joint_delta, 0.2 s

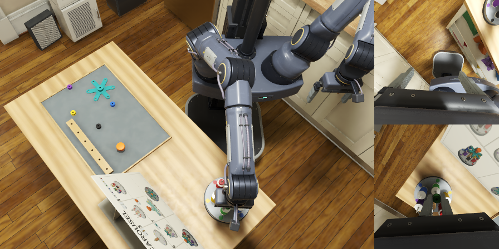R joints -24 65 -38 47 14 76 4, 646 -130 154, 0 0 -100, -6 -100 0, 19. L joints -15 -4 2 115 -20 76 23, 319 205 294, 0 0 -100, 0 -100 0, 110. Torso joints 505. Base. Camera 874 -314 1185, -45 5 -89, 1 100 5

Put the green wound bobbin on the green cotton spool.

R492494500520499489501481 B500500500
